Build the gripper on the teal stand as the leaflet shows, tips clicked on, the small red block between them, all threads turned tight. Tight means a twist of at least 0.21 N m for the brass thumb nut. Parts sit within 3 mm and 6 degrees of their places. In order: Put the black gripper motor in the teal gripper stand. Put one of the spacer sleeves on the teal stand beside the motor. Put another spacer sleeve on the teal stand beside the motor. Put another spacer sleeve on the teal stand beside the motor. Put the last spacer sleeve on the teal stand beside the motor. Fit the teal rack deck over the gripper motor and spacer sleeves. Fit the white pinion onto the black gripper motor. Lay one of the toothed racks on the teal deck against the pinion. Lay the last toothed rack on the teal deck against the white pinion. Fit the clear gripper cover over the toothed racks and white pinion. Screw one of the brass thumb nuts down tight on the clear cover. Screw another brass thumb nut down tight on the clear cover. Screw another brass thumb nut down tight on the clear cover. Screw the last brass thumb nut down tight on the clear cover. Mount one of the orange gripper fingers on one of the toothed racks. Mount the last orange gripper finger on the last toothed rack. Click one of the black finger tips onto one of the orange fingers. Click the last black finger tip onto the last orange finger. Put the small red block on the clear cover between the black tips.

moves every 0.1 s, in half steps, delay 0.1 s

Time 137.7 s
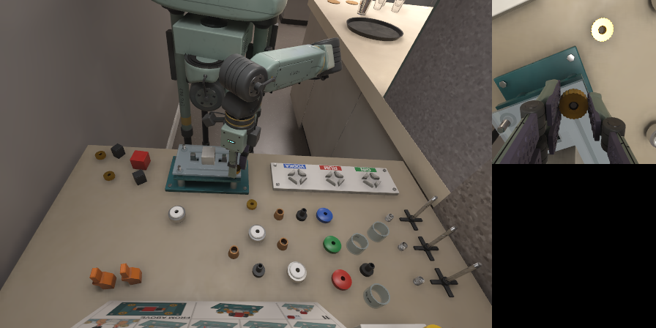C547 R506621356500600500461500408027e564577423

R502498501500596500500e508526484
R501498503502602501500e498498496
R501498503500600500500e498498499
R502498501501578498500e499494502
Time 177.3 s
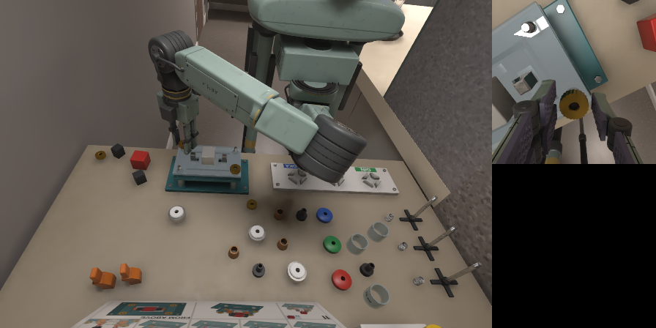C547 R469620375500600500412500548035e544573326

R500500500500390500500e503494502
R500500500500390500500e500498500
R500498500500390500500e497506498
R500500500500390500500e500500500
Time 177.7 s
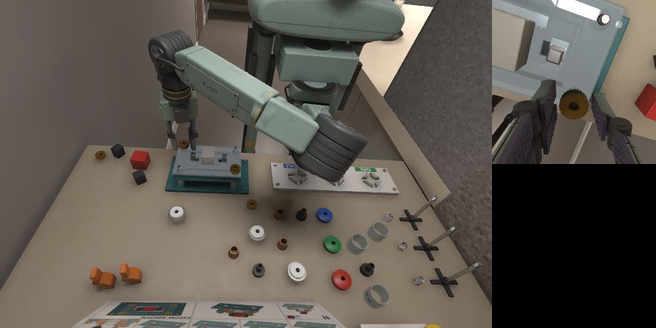C547 R469620375500600500409500458035e544573327

R500500500500388500500e500502500
R500500500500388500500e502496501
R500500500500388500500e502496501
R500500500500388500500e500498500
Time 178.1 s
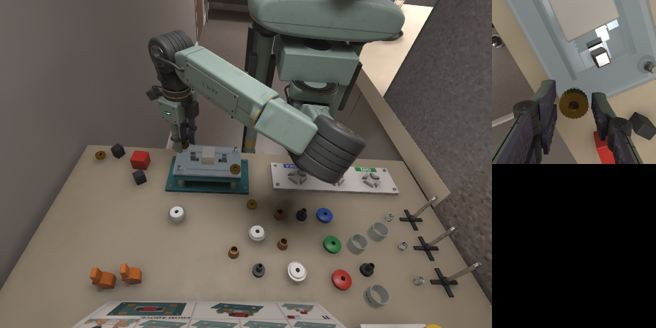C547 R469620375500600500469500405035e544573327

R500500500500388500500e497502501
R500500500500388500500e497502501
R500500500500390500500e497502501
R500500500500388500500e503494502
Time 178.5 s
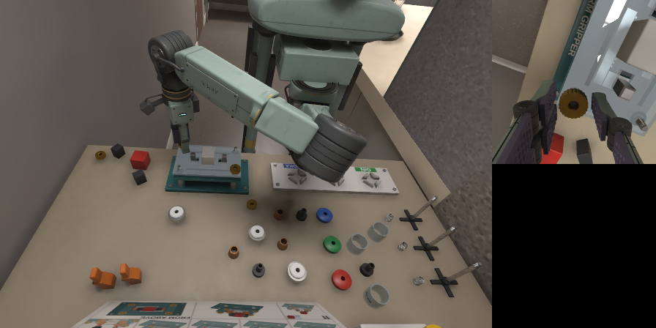C547 R469620375500600500548500412035e544573327

R500500500500390500500e500500500
R500500500500388500500e497508498
R500500500500390500500e500500500
R500500500500388500500e500500500
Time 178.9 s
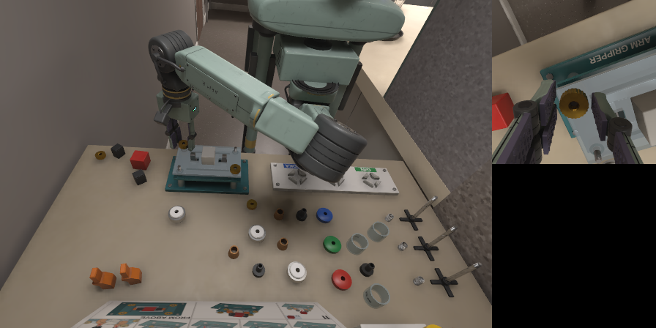C547 R469620375500600500597500476035e544574326

R502500501500390500483e503486507
R500500500500406500500
R500498500500426500500e514466516
R500498500500458500500
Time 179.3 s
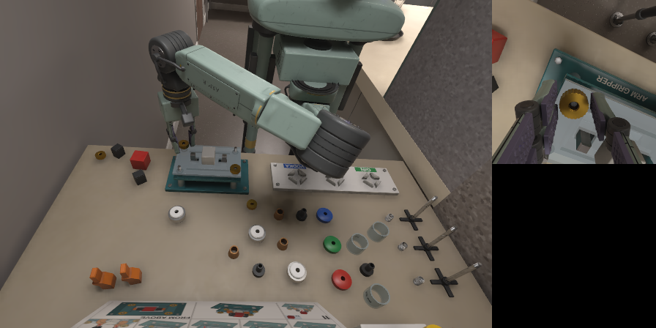C547 R469620375500600500586500550030e546570328

hold
hold
hold
hold
hold
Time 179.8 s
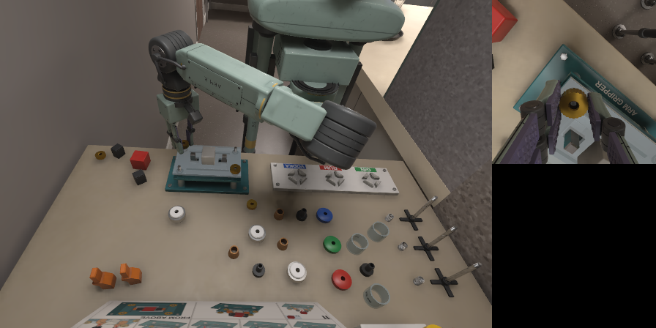C547 R469620375500600500576500565026e547568329

R499500502500528500500
R499500502500558500500
R499500502500586500500e479546480
R499500502500602500500
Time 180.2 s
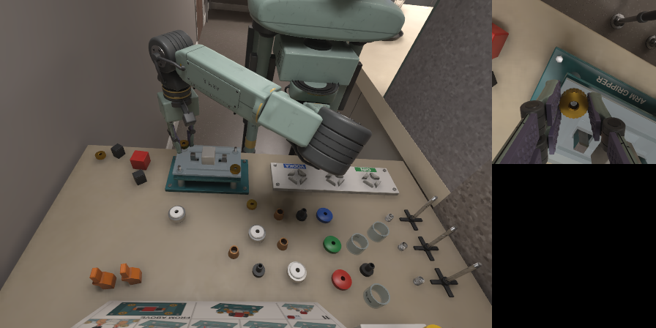C547 R469620375500600499591500542026e545570328

R499500502500610500500
R499500502502612501500
R500500500501614498500e486530492
R500500500501614498500e497506498
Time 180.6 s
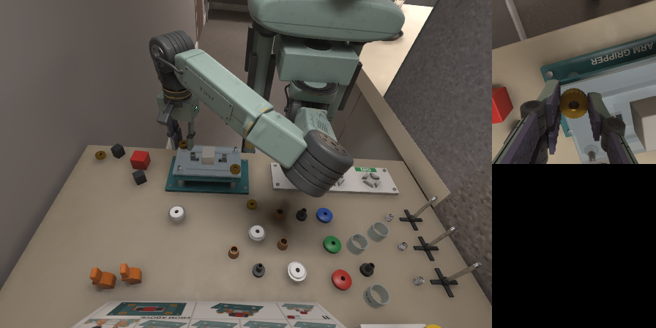C547 R469620375500600499594500465026e541581324

R500500500500614500500e498504499
R500500500500610500500e502498501
R500500500500610500500e500500500
R502500501500614500500e499498502
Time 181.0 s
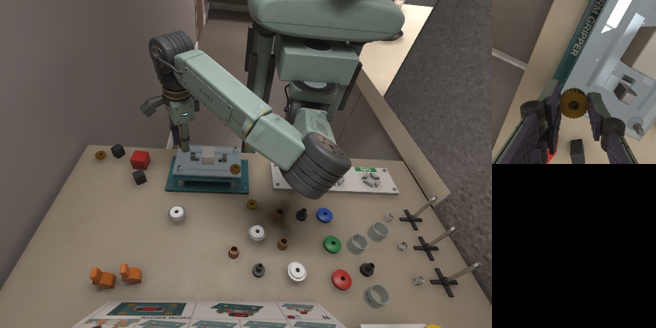C547 R469620375500600500537500407026e540582324

R500500500500612500500e502496501
R500500500500612500500e497502501
R500500500498612499500e499496502
R500500500498610499500e497500501
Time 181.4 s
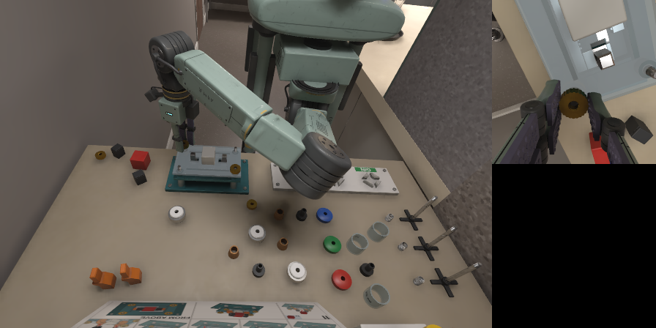C547 R469620375500600500457500410026e540582324

R500500500500612500500e500500500
R501500498500610500500e502496501
R501500498500612500500e500502500
R501500498500612500500e502498501
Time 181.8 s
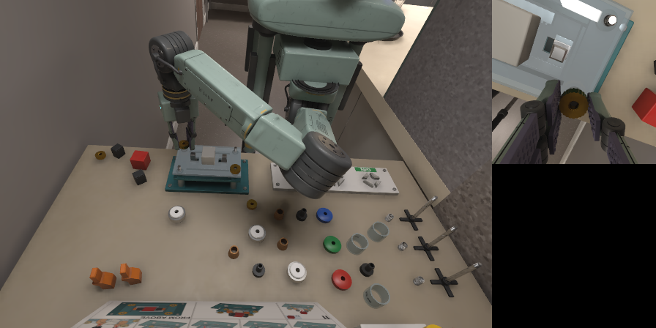C547 R469621375500600500405500470026e540582324

R501500498500612500500e497502501
R501500498498610499500e500498500
R501500498498612499500e502496501
R500500500500612500500e500500500
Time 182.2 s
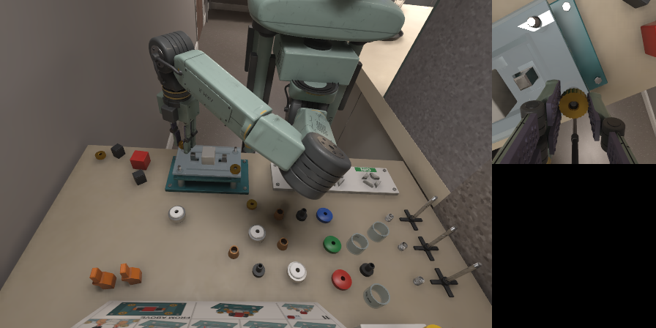C547 R469621375500600500413500549026e540582324

R498500499500614500500e502496501
R498500499500610500500e500498500
R498500499499612502500e500500500
R498500499499608502500
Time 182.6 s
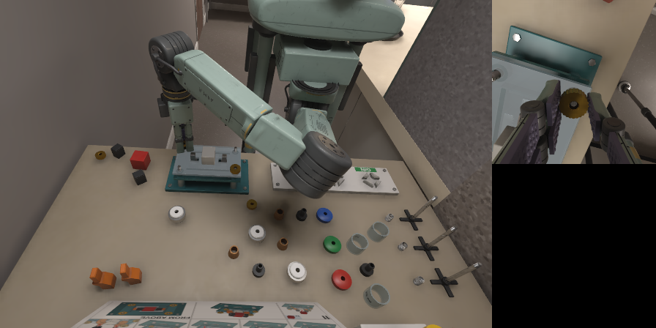C547 R469621375500600500477500597026e540582324

R498500499500592500500
R498500499500572500510
R498500499500540500509
hold
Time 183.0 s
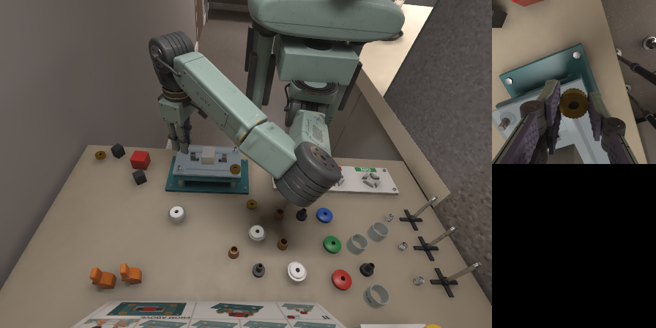C547 R469621375500600500538500593029e538587323

R499500502500502500500
R501500503500496500500
R500500500500472500500
R500500500500444500500e518470504
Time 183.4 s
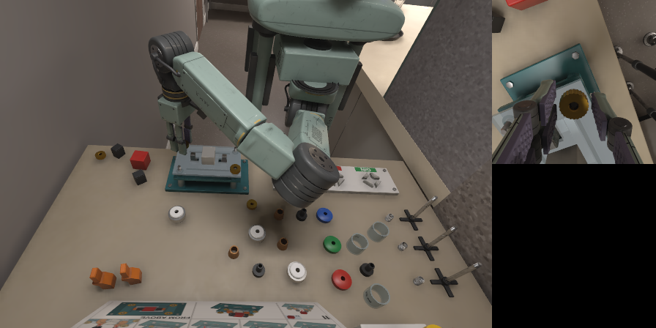C547 R469621375500600500537500593035e537588323

R500500500500416500500
R500498500499400502500
R500498500499392502500
R500500500502390501500
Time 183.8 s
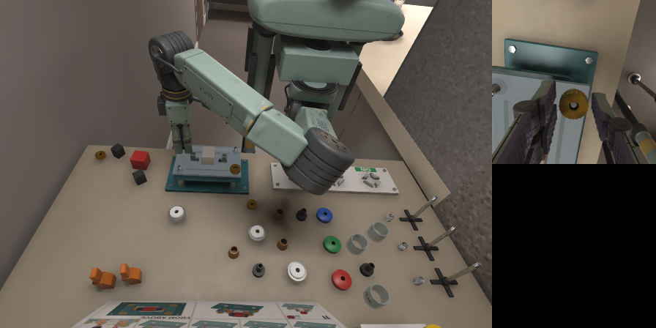C547 R469621375500600499475501597035e541580325

R500500500502388501500e514476508
R501500498500390500500e503498499
R500500500500390500500e502496501
R500500500500390500500e500500500
